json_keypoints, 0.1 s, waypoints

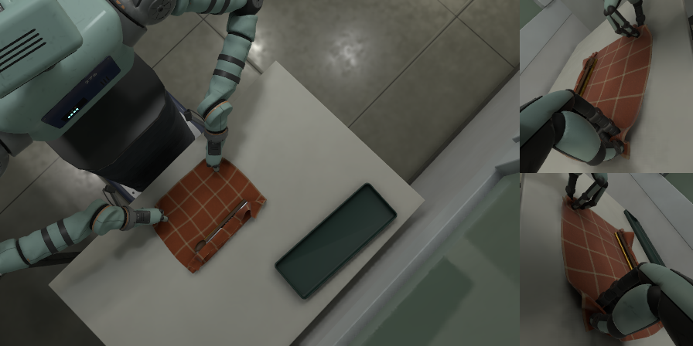R 329 -112 13, 6 6 -100, 72 69 9, 3, tips 12 28 104, 18 44 106, 3 43 106. L 333 109 13, 5 -6 -100, -69 72 -8, 4, tips 13 -27 104, 18 -45 106, 4 -44 105. Base. Camera 580 39 1451, -9 9 -99, 72 70 0
{"right": {"points": [321.4, -118.6, 132.9, 320.8, -119.5, 12.4, 337.5, -103.7, 14.4], "thumb": [12.4, 28.2, 104.0], "index": [17.6, 44.5, 106.0], "middle": [3.2, 43.3, 105.7]}, "left": {"points": [326.6, 116.7, 133.0, 324.4, 118.0, 12.4, 341.1, 100.4, 14.4], "thumb": [12.5, -27.4, 104.3], "index": [18.3, -44.6, 106.1], "middle": [3.8, -44.1, 105.5]}, "base": [0.0, 0.0, 0.000]}

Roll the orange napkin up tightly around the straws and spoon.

{"right": {"points": [330.5, -117.4, 141.7, 327.5, -118.9, 21.4, 343.2, -106.5, 22.5], "thumb": [12.6, 33.9, 104.3], "index": [17.6, 38.3, 103.9], "middle": [3.2, 37.8, 105.1]}, "left": {"points": [334.8, 114.1, 141.2, 331.1, 116.2, 20.8, 346.6, 102.6, 21.9], "thumb": [12.5, -33.9, 104.4], "index": [18.2, -38.4, 104.0], "middle": [3.8, -38.0, 105.6]}, "base": [0.4, -0.4, 0.000]}
